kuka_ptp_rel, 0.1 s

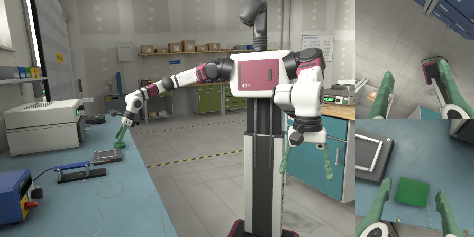R joints -13 77 64 -105 44 -160, 339 -655 44, 35 -35 -87, -71 -71 0, 100. L joints 53 7 64 12 -115 14, 562 212 89, 0 0 -100, 0 -100 0, 100. Torso joints 793. Camera 1271 217 382, -86 -47 -20, -47 88 -6

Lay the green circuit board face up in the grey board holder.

R: PTP_REL {A1 0.22, A2 -0.37, A3 -0.40, A4 -0.12, A5 -0.10, A6 -0.41}
R: GRIP(96.0)
L: PTP_REL {A1 -0.01, A2 -0.02, A3 0.06, A4 -0.02, A5 -0.04, A6 0.01}
